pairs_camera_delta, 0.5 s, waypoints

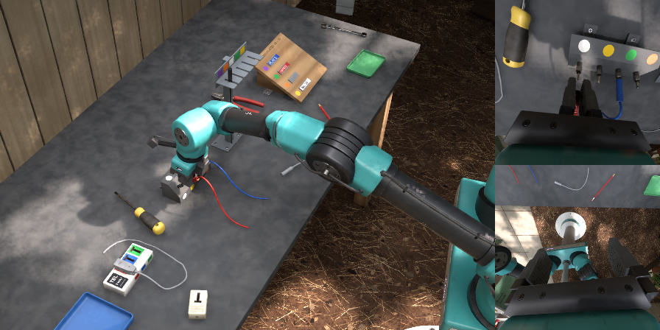R 235 -388 1463, 0 70 71, 31 -68 67, 94. L -157 34 1653, -15 63 76, 50 -62 61, 10. Camera 1290, 0 -70 -71

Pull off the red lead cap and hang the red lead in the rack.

R: position x=+0 y=+0 z=+0 | L: position x=+58 y=-85 z=-81 rotation rx=+24.7 ry=-6.3 rz=+19.4 grip=-10
